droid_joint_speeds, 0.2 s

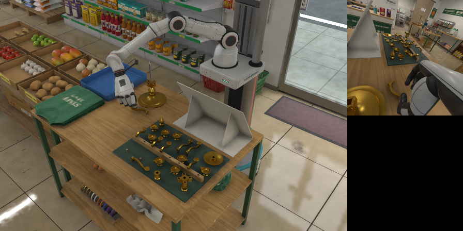R joints 30 61 61 14 87 -120, 668 -190 873, -24 15 -96, 60 80 -3, 14, tips 24 41 155, 24 92 157, 9 62 106, -14 57 94, -30 56 85. Torso joints 579. Base. Camera 1674 1130 2041, -56 -56 -61, -70 71 -1

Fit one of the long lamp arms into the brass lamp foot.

[0.00, 0.03, 0.05, 0.01, -0.09, 0.00, 0.91, 0.000, 0.013, -0.002, 0.002, -0.005, 0.000, 0.000, 0.000, 0.000, 0.000, 0.000, 0.000, 0.000, 0.000, 0.000, -0.001, 0.000, 0.000, 0.00]
